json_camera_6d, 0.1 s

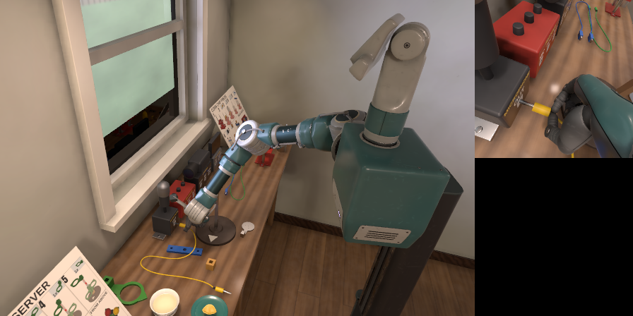R -199 285 1359, -42 76 49, 32 -38 87, 0, tips 18 36 106, 19 53 108, 7 45 64, -10 41 58, -22 41 53. Base. Camera 1006, 6 -85 -52
{"arm": {"position": [-0.199, 0.285, 1.359], "rotation": [-0.850, -0.520, 0.086, 0.321, -0.381, 0.867], "gripper": 0.000, "thumb": [0.018, 0.036, 0.106], "index": [0.019, 0.053, 0.108], "middle": [0.007, 0.045, 0.064], "ring": [-0.010, 0.041, 0.058], "little": [-0.022, 0.041, 0.053]}, "base": [0.000, 0.000, 0.000]}

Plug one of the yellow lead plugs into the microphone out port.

{"arm": {"position": [-0.206, 0.283, 1.361], "rotation": [-0.850, -0.520, 0.086, 0.321, -0.382, 0.867], "gripper": 0.000, "thumb": [0.018, 0.040, 0.104], "index": [0.020, 0.049, 0.106], "middle": [0.007, 0.045, 0.064], "ring": [-0.010, 0.042, 0.058], "little": [-0.021, 0.041, 0.053]}, "base": [0.000, 0.000, 0.000]}
